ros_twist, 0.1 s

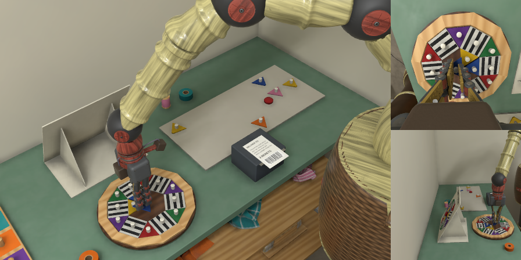R 594 317 67, 0 -1 -100, 94 -34 1, 10. Camera -24 866 1066, 44 -58 -68, -82 -57 -5

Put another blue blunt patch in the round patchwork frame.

twist: {linear: {x: 0.003, y: 0.027, z: -0.006}, angular: {x: -0.02, y: 0.03, z: -0.04}}
gripper: {position: 0.007}
